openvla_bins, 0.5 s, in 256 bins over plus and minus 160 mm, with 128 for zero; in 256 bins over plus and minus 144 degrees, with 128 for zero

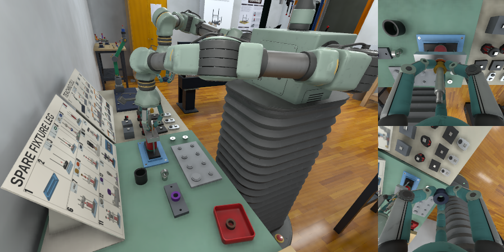R -110 -221 849, -4 86 51, 93 -16 34, 24, tips 0 -20 146, 16 10 145, -18 11 146. L -153 -4 710, -4 86 51, -79 -34 51, 21, tips 0 17 146, 17 -9 146, -17 -9 146. Base. Camera 505, 4 -86 -51

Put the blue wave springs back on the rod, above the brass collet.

128 128 128 128 128 128 16 128 129 128 127 129 128 128 127 128 128 128 128 128 128 128 49 128 134 130 133 124 130 123 125 130 128 128 128
